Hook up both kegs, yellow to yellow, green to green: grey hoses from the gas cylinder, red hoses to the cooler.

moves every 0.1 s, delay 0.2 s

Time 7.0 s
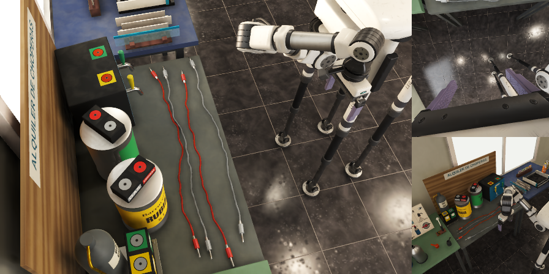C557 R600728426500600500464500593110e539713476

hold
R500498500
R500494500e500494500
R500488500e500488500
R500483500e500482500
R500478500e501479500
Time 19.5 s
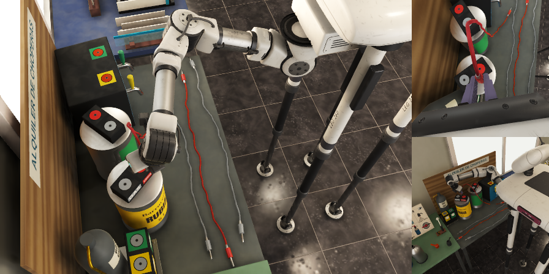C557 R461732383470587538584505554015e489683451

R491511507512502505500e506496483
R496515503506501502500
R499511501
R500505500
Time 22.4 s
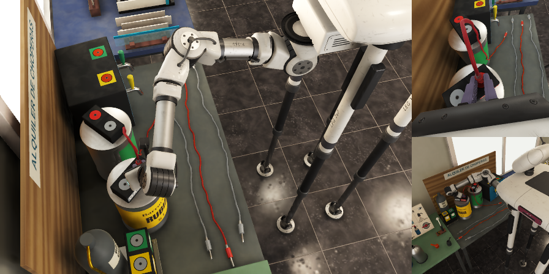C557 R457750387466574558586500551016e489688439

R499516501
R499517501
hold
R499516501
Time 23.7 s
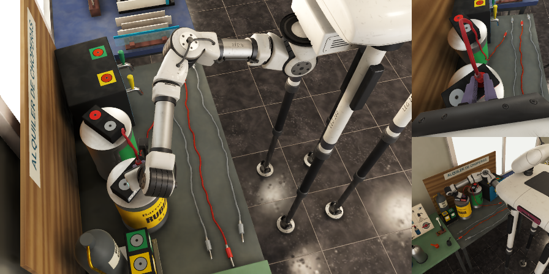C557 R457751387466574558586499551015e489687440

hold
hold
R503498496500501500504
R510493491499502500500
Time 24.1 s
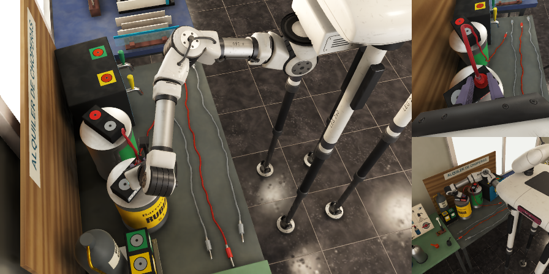C557 R457749387466573559586500551030e490686440

R523491492493509499500
R537492501485519499500
R545498515479527500500
R547509527476530502500
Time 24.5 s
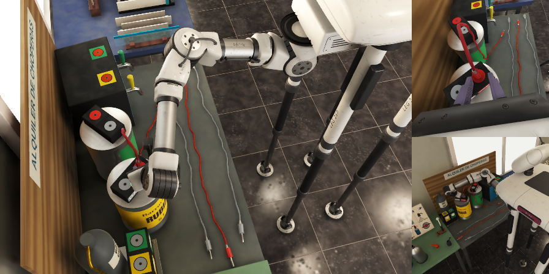C557 R461747384469576558589501546034e490686438

R544518535476532505500
R539522538477534507500
R533524541478536509500
R527527545480539512500e506517570
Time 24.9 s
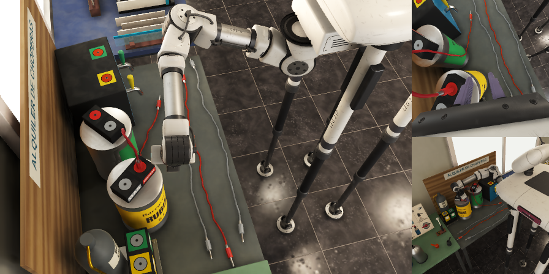C557 R481749394486591538599514503034e488683461

R518529548483543513500e509523566
R508530549486547514500e515514558
R500530550490549514500
R493530550492550514500
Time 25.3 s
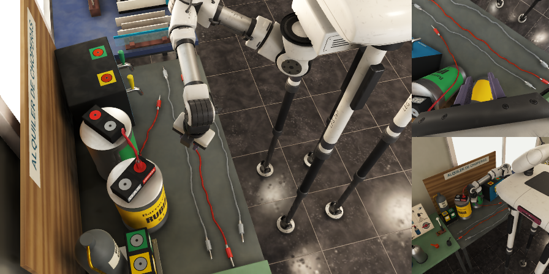C557 R492760413484597518579523444034e491688490

R486530549494550515500
R481530548496550516500
R477530546498548517500
R473530545500547519500e501519511
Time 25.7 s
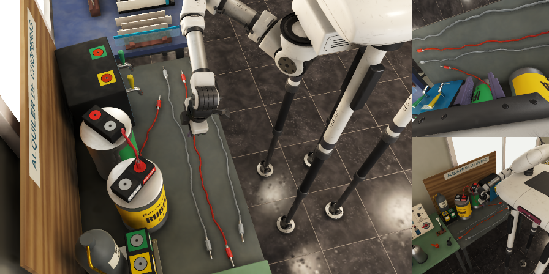C557 R490773434476595519515523404034e498690508

R470530543502545521500
R467531540505543521500
R466531538508540520500
R467531538510537518500
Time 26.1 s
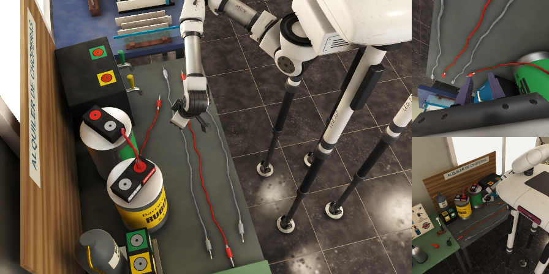C557 R479786453471588538443516419034e499698513

R470529536511531515500
R476527533509523510500
R483523528506515506500
R489518522504508503500
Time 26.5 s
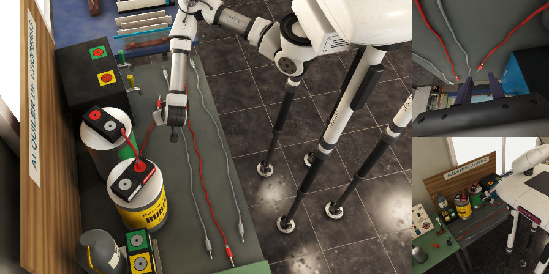C557 R465800470477574564407504463034e494710508

R494512514502504502500
R497505506
hold
hold
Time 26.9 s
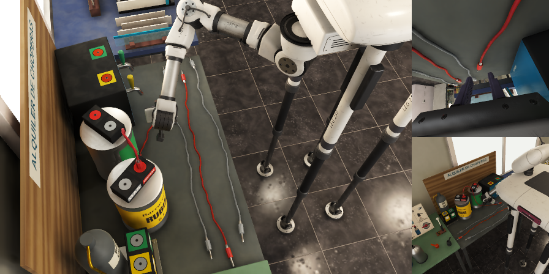C557 R460808480484568571402500478034e494717508

R500500499
R499503505500502500500
R497507517500505500500
R495511526500507500500
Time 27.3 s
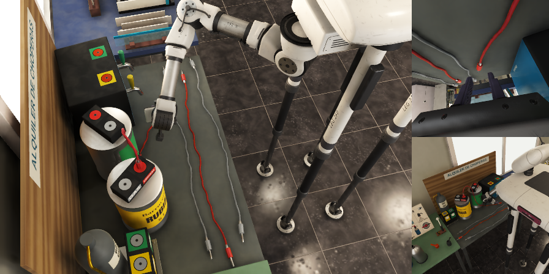C557 R460809480484568571402500478034e494717508

R495515528500508500500
R496518523500507500500
R498520514
R499518506500501500500
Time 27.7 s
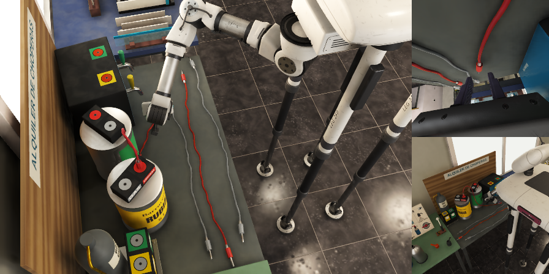C557 R458814491492568573401500489034e496719511

R499515502
R500510501
R500504500
hold
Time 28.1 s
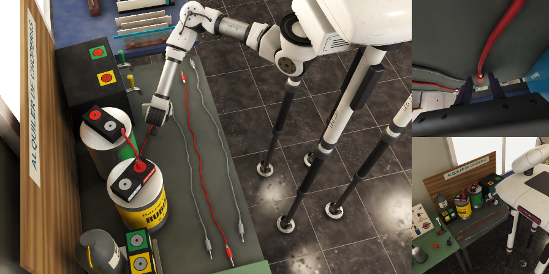C557 R457821493493568573400500491034e496724511

hold
R500502500
R500504500
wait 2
R500504500499500500466
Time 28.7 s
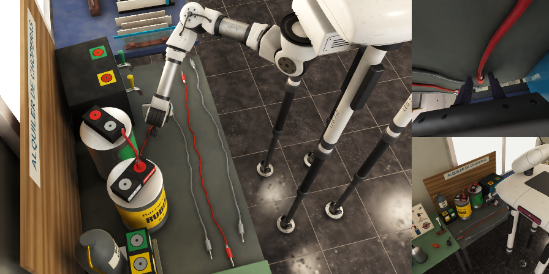C557 R457822493493568573400500491034e496725511

hold
hold
hold
hold
hold
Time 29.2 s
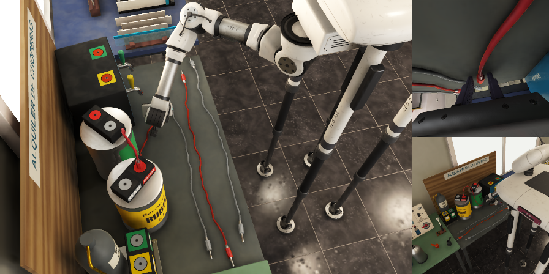C557 R457822493494568573400501491024e496725511

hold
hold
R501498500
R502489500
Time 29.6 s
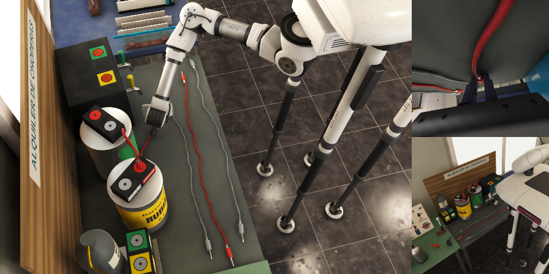C557 R457822493493568573400500491015e496725511

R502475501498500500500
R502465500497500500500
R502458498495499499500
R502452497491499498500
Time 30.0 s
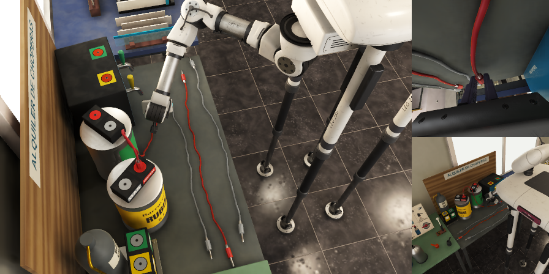C557 R458815493493570572400500491017e497721513

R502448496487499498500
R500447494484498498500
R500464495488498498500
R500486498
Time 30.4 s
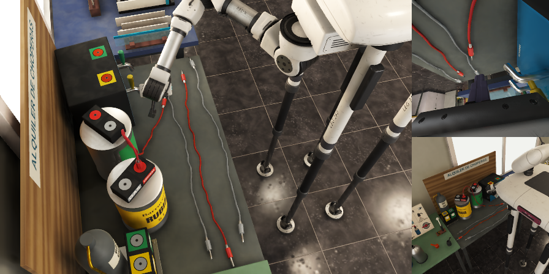C557 R459793492493580560401500489000e504706522

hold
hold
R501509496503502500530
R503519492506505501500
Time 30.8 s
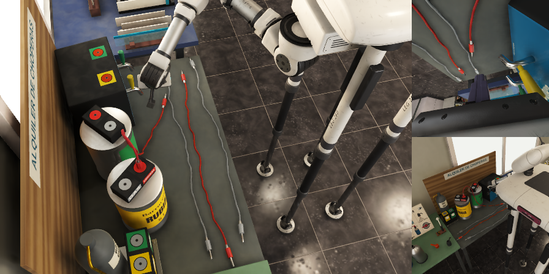C557 R458787491493584553401501487000e510700526

R503530489508507501500
R503536489510508501500
R504536491511509501500
R505533493510508501500
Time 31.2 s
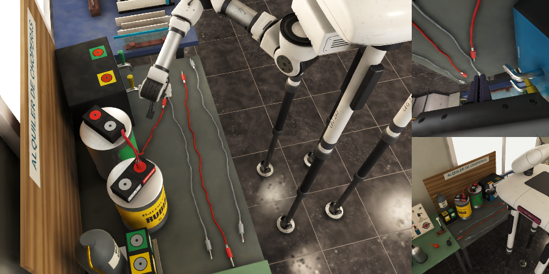C557 R460796487497579561400500495009e504706521

R504527496508507500500
R503520498506505500500
R501511499
R500504499501501500500
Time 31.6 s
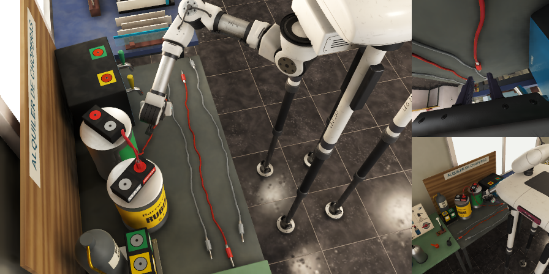C557 R461810485505570572400500507030e495718510

hold
hold
R502503511500501500495
R503506521500502500500
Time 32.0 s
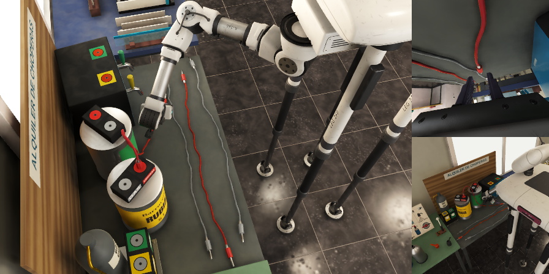C557 R462812484506568573400500508030e493721507

R502511524500502500500
R501514521500502500500
R500516514
R500517507
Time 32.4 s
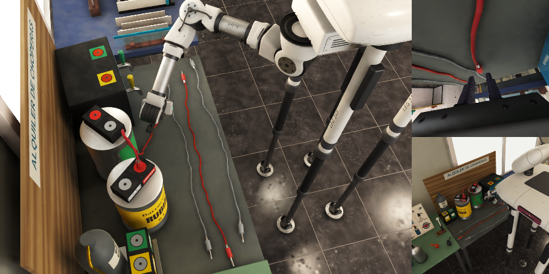C557 R462815492508568573401500511025e496721511

R500515502
R499511500
R500506500
R500503500
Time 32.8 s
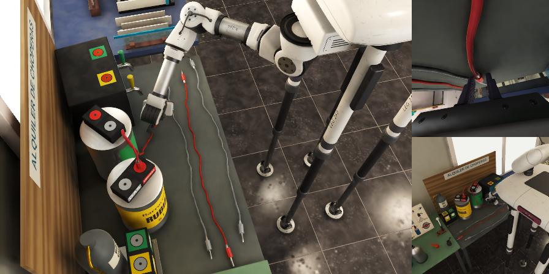C557 R462822495508568573401500511025e496725512

hold
hold
R500503500499500500475
hold
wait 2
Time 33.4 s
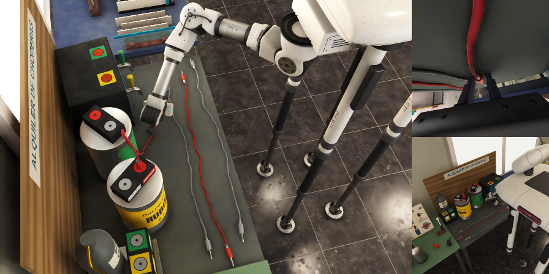C557 R462822495509568573401500511025e496726511

hold
hold
R500498500
R502489501
R504476501498500501500
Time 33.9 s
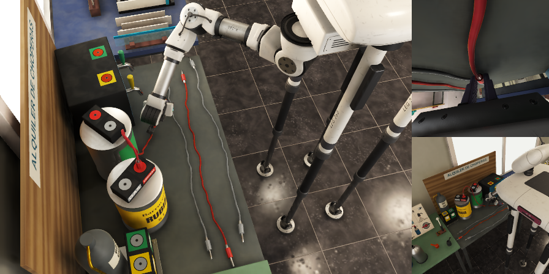C557 R463822495509568573401501511015e496726511

R505466500497500501500
R504459498494499501500
R502454496491498500500
R500450494487497501500
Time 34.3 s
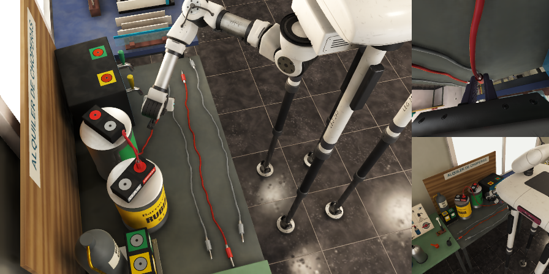C557 R464813495507570571401499511015e499719515

R498449491483496502500
R494449490480496502500e533473527
R488450489477497501500e534481526
R482452489475498501500e530490522
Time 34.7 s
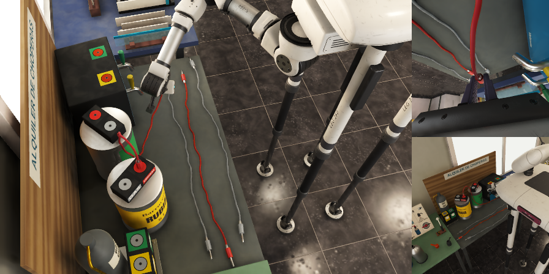C557 R464792493503582557400499507015e508703526

R477453490474500501500e524498518
R472456491474502501500
R467459492473503502500
R464461493473504502500
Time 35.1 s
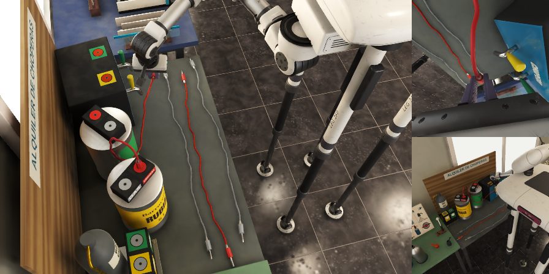C557 R457770488500597524400499504015e521698535

R462463494473505502500
R462466493474504503500
R462470492474503503500
R463475492474502503500
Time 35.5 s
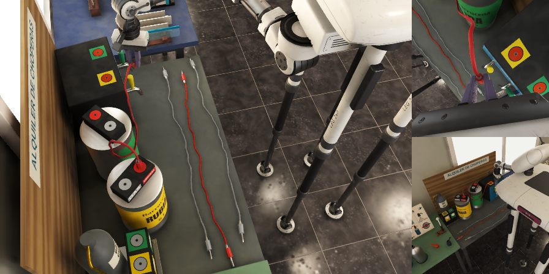C557 R442753485498599484401499511015e522703537

R464481492474501503500
R468494493477500503500
R475510495482500503500
R484520496488501502500
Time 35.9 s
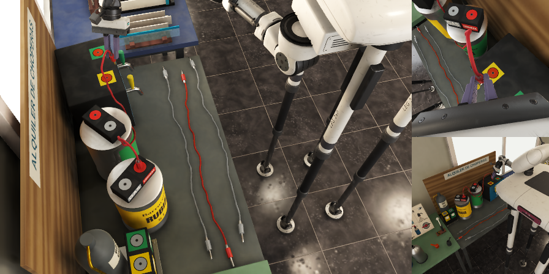C557 R425741482493585448401500514015e515711533

R492521498494501501500
R498516500
R500507500
hold
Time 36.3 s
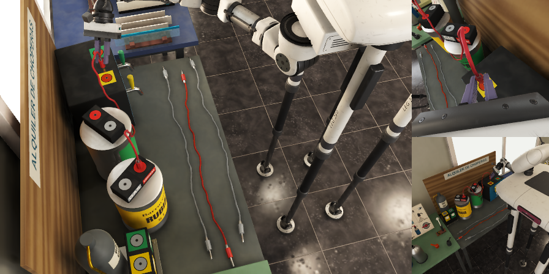C557 R418748481491573432401500514015e511721529

R500500500
hold
R500503500
R500507501
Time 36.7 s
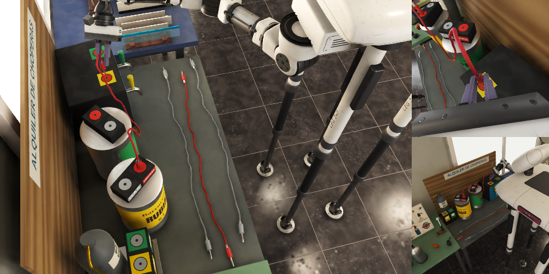C557 R418750481490573432401500514015e511722529

R500509501
R500509501
R500508500
R500507500
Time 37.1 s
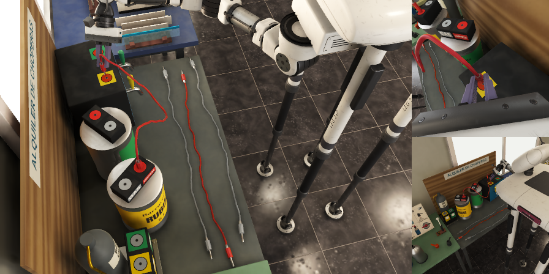C557 R418752481490573432401500514015e511723529

R500506500
R500507500
R500506500
R500503500
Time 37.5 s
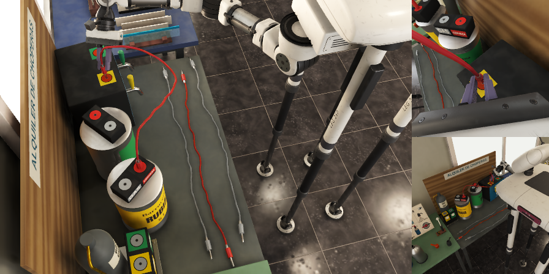C557 R418755481490573432401500514015e512725529

hold
hold
R500506500
R500514500
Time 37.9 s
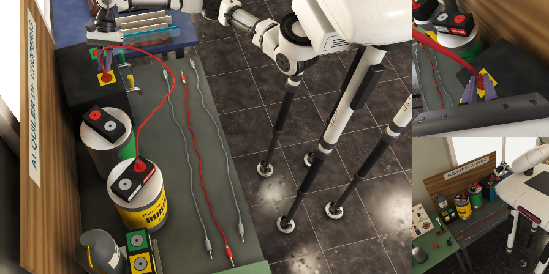C557 R418757481490573432401500514015e512726530

R500519500501500500500
R500523500503500499500
R500526500504500499500
R500527501504500498500
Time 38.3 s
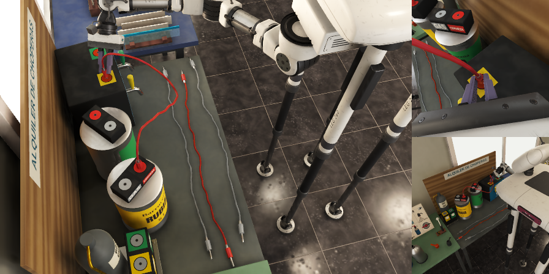C557 R418760481490572432401499514015e512728530

R500523501504500498500
R500519500
R500506500502499499500
R500495500499499499500
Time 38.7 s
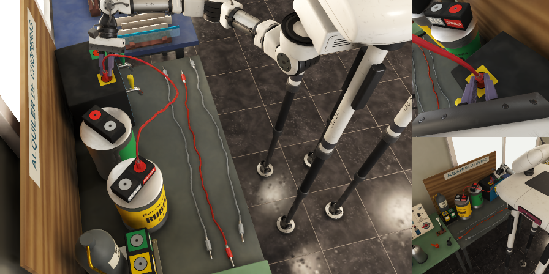C557 R418763481489573433401499514016e512729529

R500492500
hold
hold
R500492500
